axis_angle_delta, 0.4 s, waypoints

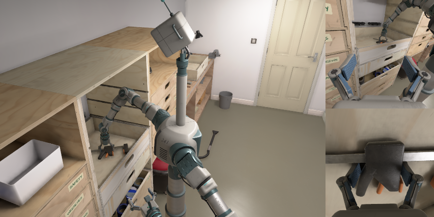R 375 -549 9, 0 0 -100, -99 11 0, 83. L 268 198 285, 24 -97 -3, -97 -24 9, 96. Base. Camera 398 1027 1216, -26 -84 -48, -95 30 -1

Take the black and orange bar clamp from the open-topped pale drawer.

right position: 0.0 0.0 0.9; rotation: -0.03 0.36 0.93 0.3; gripper: 7.3
left position: 0.0 0.0 0.0
base: 0.0 0.0 0.0
